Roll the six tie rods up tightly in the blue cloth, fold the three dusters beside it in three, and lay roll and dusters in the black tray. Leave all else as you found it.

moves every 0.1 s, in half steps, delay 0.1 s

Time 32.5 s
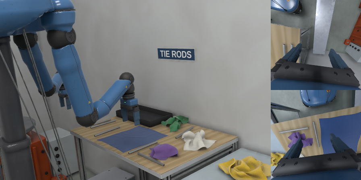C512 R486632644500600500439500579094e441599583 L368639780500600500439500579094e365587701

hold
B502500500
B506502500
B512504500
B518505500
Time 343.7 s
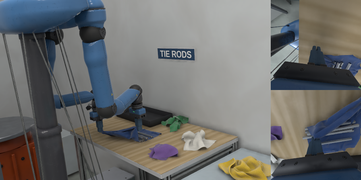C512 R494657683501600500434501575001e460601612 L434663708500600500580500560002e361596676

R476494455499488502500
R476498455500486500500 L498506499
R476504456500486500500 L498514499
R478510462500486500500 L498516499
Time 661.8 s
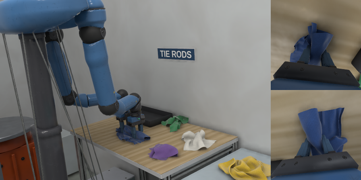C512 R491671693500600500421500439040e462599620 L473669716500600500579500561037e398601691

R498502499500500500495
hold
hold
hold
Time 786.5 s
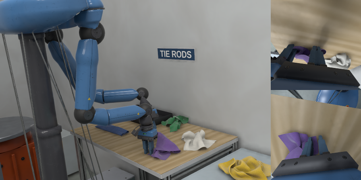C512 R506672632501600500417501555016e437599593 L516658663521594473579500562003e424594685

R503508497
R502508496500500500497
R503508497
R503508497500500500497
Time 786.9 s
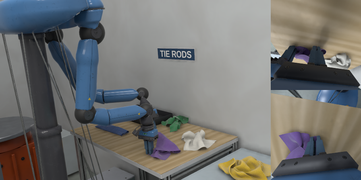C512 R506672631500600500417500555010e438599594 L516658664521594473579500562003e424594685

R504508495
R502508496499500502495
R502508496
R502508496
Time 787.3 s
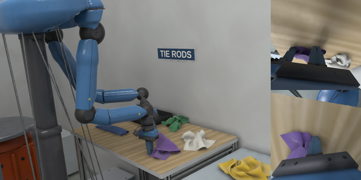C512 R507672631500600500417500555000e438599594 L516658663521594473579500562003e424594685

hold
hold
hold
hold
hold
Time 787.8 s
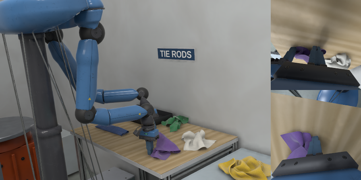C512 R507672631500600500416500555000e438599594 L516658664521594473579500562003e424594685

R501506498493500490500
R501506498488500482510
R504506495490500487500
R508506492496500494518
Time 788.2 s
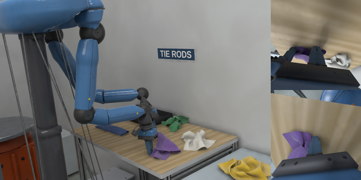C512 R508672631508600495417509555000e437599592 L516658663521594473579500562003e424594685

R508506492
R505508494499500502511
R508506492
R508508492500500500509
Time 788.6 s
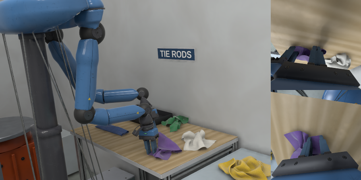C512 R510671629508600495417510555027e437599592 L516658663521594473579500562003e424594685

R508506492
R508506492
hold
hold
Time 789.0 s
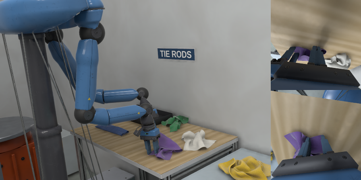C512 R511671628508600495417510555036e437599593 L516658664521594473579500562003e424594685

R501502498501500503500
R501498498505500509500
R497498501505500509500
R491498505504500506500
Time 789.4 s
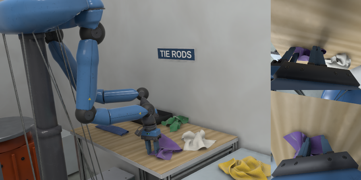C512 R511671628504600498417505555035e438599594 L516658663521594473579500562003e424594685

R488500508
R489500506
hold
hold
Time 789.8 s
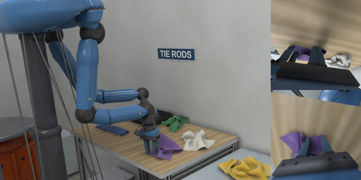C512 R509671629502600499416502555035e438599594 L516658663521594473579500562003e424594685

hold
hold
R496500505500508500500
R492500508500516500500
R492502508500516500500
